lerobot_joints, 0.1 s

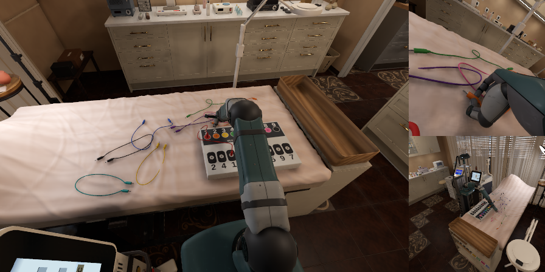R joints 8 67 69 4 21, 780 -80 -3, 10 20 -97, 91 -42 0, 0, tips 21 33 107, 19 52 109, 7 45 64. Torso joints 620. Base. Head -12 49. Camera 16 156 798, 64 -14 -75, -21 -98 0
{"j1.pos": 8.4, "j2.pos": 67.3, "j3.pos": 69.4, "j4.pos": 4.3, "j5.pos": 20.7, "grip.pos": 1, "thumb_x.pos": 20.5, "thumb_y.pos": 32.9, "thumb_z.pos": 107.1, "index_x.pos": 18.9, "index_y.pos": 52.2, "index_z.pos": 108.8, "middle_x.pos": 6.7, "middle_y.pos": 44.7, "middle_z.pos": 63.8, "t1.pos": 619.9, "forward.pos": 0.0, "left.pos": 0.0, "turn_left.pos": 0.0, "pan.pos": -12.3, "tilt.pos": 48.9}

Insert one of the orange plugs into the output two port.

{"j1.pos": 8.3, "j2.pos": 65.9, "j3.pos": 69.6, "j4.pos": 5.8, "j5.pos": 17.4, "grip.pos": 0, "thumb_x.pos": 21.2, "thumb_y.pos": 54.2, "thumb_z.pos": 92.6, "index_x.pos": 25.0, "index_y.pos": 28.3, "index_z.pos": 88.3, "middle_x.pos": 6.7, "middle_y.pos": 44.7, "middle_z.pos": 63.7, "t1.pos": 619.9, "forward.pos": -0.1, "left.pos": 0.0, "turn_left.pos": 0.0, "pan.pos": -12.3, "tilt.pos": 48.9}
